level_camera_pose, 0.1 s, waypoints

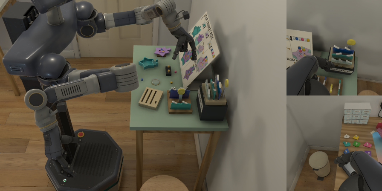R -213 813 504, 60 79 8, -16 22 -96, 96, tips 15 -12 123, 23 106 124, 6 106 125, -10 40 66, -22 39 60. L 195 767 994, -4 81 -59, -84 -35 -42, 96, tips 15 12 123, 23 -106 124, 6 -106 125, -11 -40 75, -21 -39 78. Base. Camera 1103, 1 71 70, 100 -1 0
R447703376560579508484522404096t500500500i500500500m500500500r500500500l500500500 L549692499496581441416465458096t500500500i500500500m500500500r500500500l500500500 B500500500

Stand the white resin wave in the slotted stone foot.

Rt500502501i500497500m500498500 Lt500498501i500503500m500502500r500500492l500500483
